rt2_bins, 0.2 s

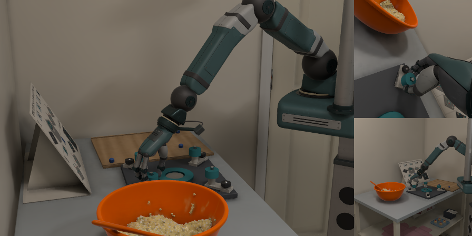R 368 572 74, 11 -4 -99, 34 94 0, 33, tips 16 21 124, 24 68 126, 7 70 125. Base. Camera -313 1590 606, 48 -83 -28, -86 -50 0

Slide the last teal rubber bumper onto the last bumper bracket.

0 128 128 127 128 128 128 169 129 122 129 129 132 129 128 131 129 128 128 128
